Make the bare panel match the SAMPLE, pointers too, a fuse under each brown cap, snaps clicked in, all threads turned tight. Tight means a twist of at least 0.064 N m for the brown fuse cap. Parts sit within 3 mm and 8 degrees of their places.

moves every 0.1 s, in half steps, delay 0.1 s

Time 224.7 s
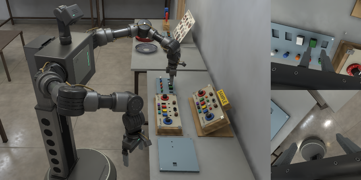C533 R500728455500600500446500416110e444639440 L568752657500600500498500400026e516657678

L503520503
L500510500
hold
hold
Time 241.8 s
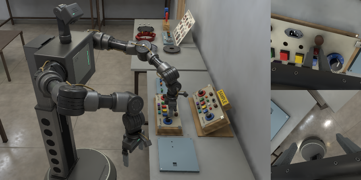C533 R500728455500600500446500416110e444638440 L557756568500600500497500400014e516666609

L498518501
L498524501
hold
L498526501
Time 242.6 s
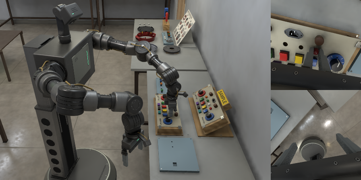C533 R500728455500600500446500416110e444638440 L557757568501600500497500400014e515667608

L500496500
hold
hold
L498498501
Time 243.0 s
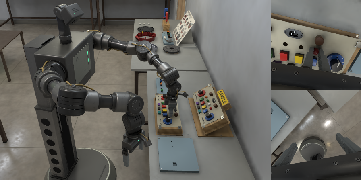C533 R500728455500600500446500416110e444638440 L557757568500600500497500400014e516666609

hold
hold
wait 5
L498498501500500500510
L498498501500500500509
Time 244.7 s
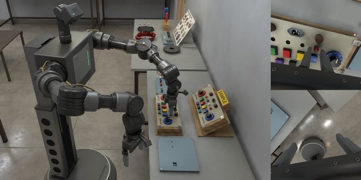C533 R500728455500600500446500416110e444638440 L557752569501600500497500400023e516663610

L498482558500498500503
L497494589
L494500617
L493500637
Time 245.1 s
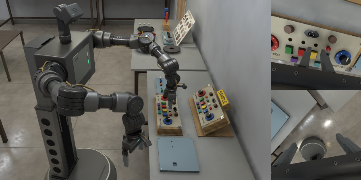C533 R500728455500600500446500416110e444638440 L557749582501600500498500400026e520659624

L493500643
L493498648
L491500648e485488633
L491500648e477488623
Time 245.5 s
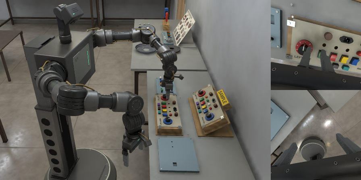C533 R500728455500600500446500416110e444638440 L556749610501600500498500400026e522657652

L493500648e470488620
L493500650e463490614
L493502648
L493500648501500502500
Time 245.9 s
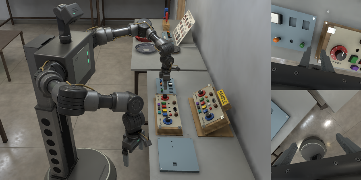C533 R500728455500600500446500416110e444638440 L555749640501600500498500400026e516654677

L493498648
L493500648
L492500646
L494502632
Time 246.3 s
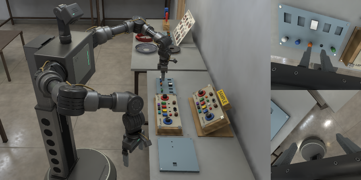C533 R500728455500600500446500416110e444638440 L553749669500600500498500400026e507654696

L494504615
L496514587
L497528561
L497534533
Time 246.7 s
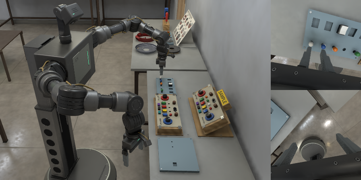C533 R500728456500600500446500416110e444638440 L552751690500600500498500400026e499656706

L499532515
L501520502
hold
hold
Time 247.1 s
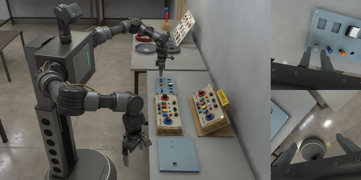C533 R500728455500600500446500416110e444638440 L552757693500600500498500400026e499659707

hold
hold
L500504500
L500512500
L500522500
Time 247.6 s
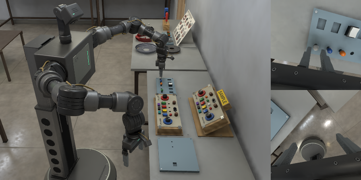C533 R500728455500600500446500416110e444638440 L552757693500600500498500400026e499659707

L498528501
L500524500
L500518500
hold
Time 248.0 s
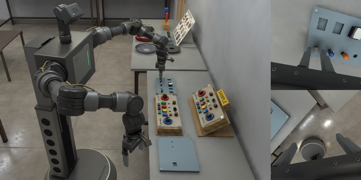C533 R500728455500600500446500416110e444638440 L552761693500600500498500400026e500662706

hold
hold
L499500498500500500474
hold
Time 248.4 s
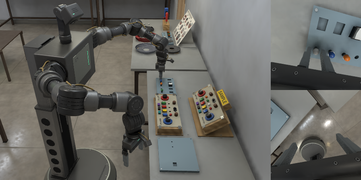C533 R500728455500600500446500416110e444638440 L552762693500600500498500400026e500662705

L500500500
hold
hold
hold
L500488500
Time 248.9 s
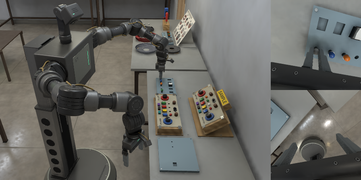C533 R500728455500600500446500416110e444638440 L552763693500600500498500400014e500662705

L500474500
L499450498
L498430494
L499422479
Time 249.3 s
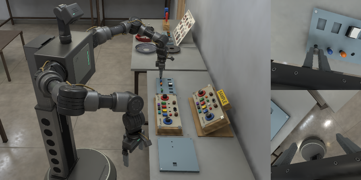C533 R500728455500600500446500416110e444638440 L552756693500600500498500400014e499660706

L503428461
L505450432
L506472406
L507490380
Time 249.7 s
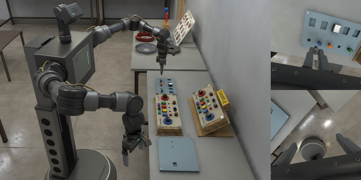C533 R500728455500600500446500416110e444638440 L553744683500600500498500400014e499653706

L508498365
L507500357
L508500354
L508500354e549496407
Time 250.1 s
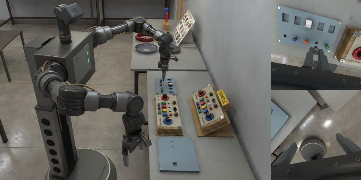C533 R500728455500600500446500416110e444638440 L554743657500600500498500400014e508653694

L509500356e547492395
L508498354e542484384
L506500355e535488382
L507498357
